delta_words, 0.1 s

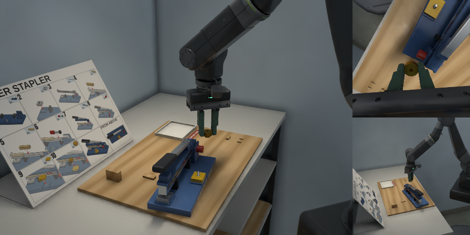R 82 395 870, 0 100 1, -97 0 -23, 25. Base. Camera 1349, -1 38 93, 100 1 0

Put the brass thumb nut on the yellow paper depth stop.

R left 7 near 50 tipnear 1 ccw 11 close 9 B500500500
